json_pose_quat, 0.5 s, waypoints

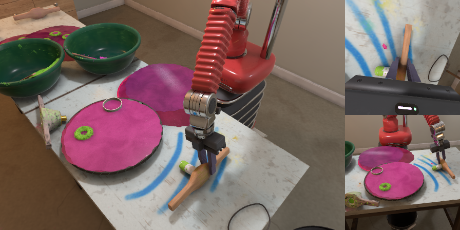R 592 351 32, -2 23 -97, -2 97 24, 26. Camera 1030 610 782, -50 -50 -70, -72 70 1
{"arm": {"position": [0.592, 0.351, 0.032], "rotation": [0.007, 0.010, -0.993, -0.118], "gripper": 0.026}}

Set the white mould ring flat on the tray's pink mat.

{"arm": {"rotation": [0.006, 0.010, -0.993, -0.119], "gripper": 0.054}}
